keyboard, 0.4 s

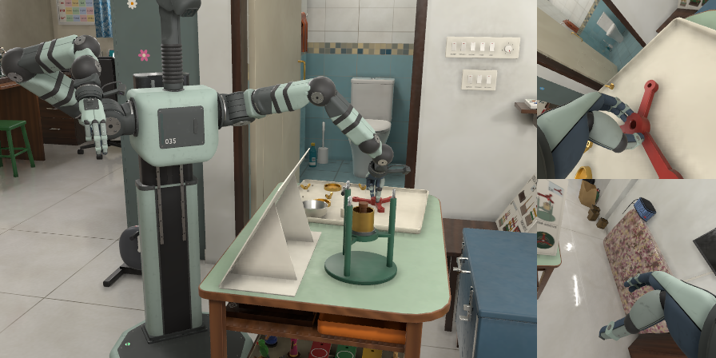R -409 336 1393, 1 100 -1, 32 -1 -95, 74, tips 13 -4 105, 20 83 105, 5 83 105, -8 34 55. L 369 647 1929, -1 100 -1, 5 -1 -100, 29, tips 13 -18 104, 20 -60 105, 5 -60 105, -8 -34 54. Base. Camera 678, 0 29 96, 100 0 0

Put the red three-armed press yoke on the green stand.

L> r9 s2 x16 thumb 1 -3 -2 index -1 4 -2 middle 0 3 -1 ring 0 0 -3
